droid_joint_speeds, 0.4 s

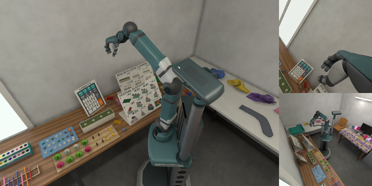R joints 37 -11 67 73 1, 391 -228 701, 19 -14 -97, 78 -59 23, 23, tips 15 28 124, 24 66 125, 6 66 125. Torso joints 625. Base. Camera 151 690 1192, 6 -75 -66, -100 -6 -3

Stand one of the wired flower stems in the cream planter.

[0.48, -0.01, 0.36, -0.22, 0.00, 0.76, 0.000, 0.000, 0.000, 0.000, 0.000, 0.000, 0.000, 0.000, 0.000, 0.000, 0.000, 0.000, 0.000]
